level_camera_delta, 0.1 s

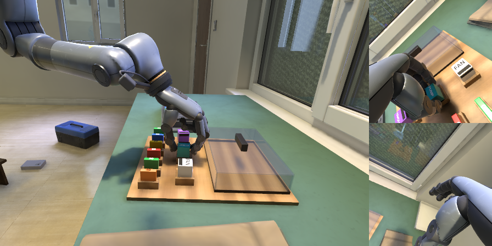R 63 -314 253, 0 100 0, 99 0 -13, 96, tips 17 -13 122, 29 106 124, 6 107 125, -18 107 121. L 9 223 432, 1 100 -1, -100 1 6, 29, tips 17 -24 123, 26 -70 125, 6 -69 125, -13 -41 66. Camera 1054, 2 36 93, 100 -5 0

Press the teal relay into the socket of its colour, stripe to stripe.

R500500500 L500500500500500500493t500497500i500504500m500505500r500500500
